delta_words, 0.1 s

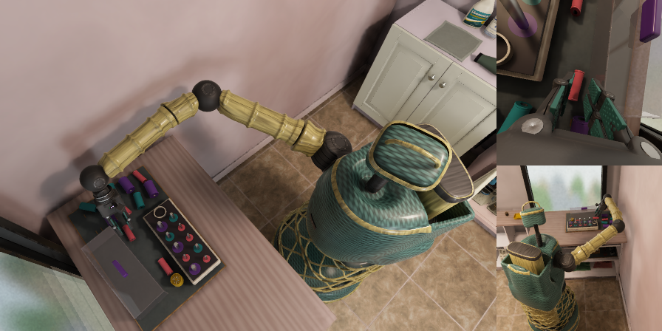R -425 1140 348, 19 90 -40, -79 -11 -60, 28. Base. Camera 1212, 3 88 47, 100 -3 0

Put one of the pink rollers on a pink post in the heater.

R down 4 B500500500
